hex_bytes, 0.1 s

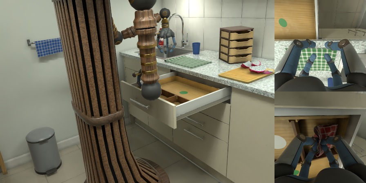R 13 594 1602, -14 96 23, 23 -19 95, 8, tips 0 -16 174, 11 1 171, 2 12 172, -12 -3 172. L 200 384 1877, 0 100 0, -97 0 22, 50, tips 0 35 179, 35 0 179, 0 -35 179, -34 0 179. Base. Camera 1413, -3 35 93, 100 8 0

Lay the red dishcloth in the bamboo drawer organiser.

7F67F480080B7F5800FFF800800800800800800800800800800800800800800800800800800BF1800800800800800800800800800800800800800800800
